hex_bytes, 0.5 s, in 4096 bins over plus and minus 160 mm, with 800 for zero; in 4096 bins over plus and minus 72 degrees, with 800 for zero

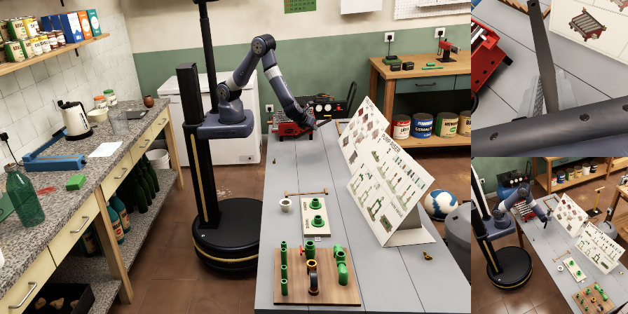R 339 753 1796, 55 67 50, 67 0 -74, 20. Base. Camera 914, -5 44 90, 99 10 0

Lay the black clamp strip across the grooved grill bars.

B97454B099357FD6EFFFF800800800
